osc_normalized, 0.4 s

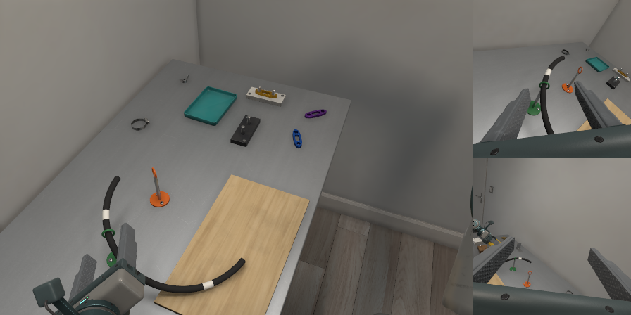R 574 -10 491, 22 97 -8, 97 -21 12, 128. L 468 575 141, 87 -31 -39, -8 -86 50, 77. Camera 40 587 727, 60 -38 -71, -53 -85 1

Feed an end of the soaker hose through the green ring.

[-0.002, -0.002, 0.001, 0.000, 0.000, 0.000, -1.00, -0.131, -0.050, 0.180, 0.000, 0.000, 0.000, -0.20]
